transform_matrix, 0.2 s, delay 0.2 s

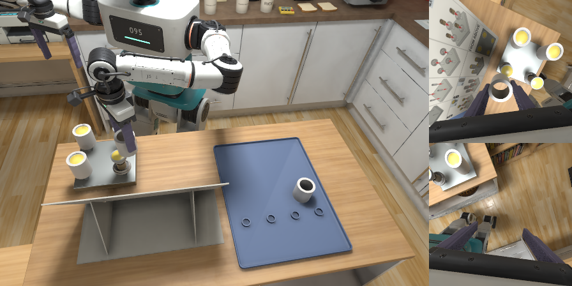R 259 -259 232, 0 0 -100, 0 -100 0, 128. L 492 145 202, -1 1 -100, -48 -88 0, 58. Base. Camera 928 561 837, -63 -20 -75, -35 93 5
right matrix: 1.000 0.000 0.000 0.259 0.000 -1.000 -0.001 -0.259 0.000 0.001 -1.000 0.232; gripper: 0.128
left matrix: 0.876 -0.482 -0.008 0.492 -0.482 -0.876 0.007 0.145 -0.010 -0.002 -1.000 0.202; gripper: 0.058
base: 0.000 0.000 0.000

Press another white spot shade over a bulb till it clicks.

right matrix: 1.000 0.000 0.000 0.259 0.000 -1.000 0.001 -0.259 0.000 -0.001 -1.000 0.232
left matrix: 0.876 -0.482 0.001 0.502 -0.482 -0.876 0.002 0.107 0.000 -0.002 -1.000 0.192; gripper: 0.048
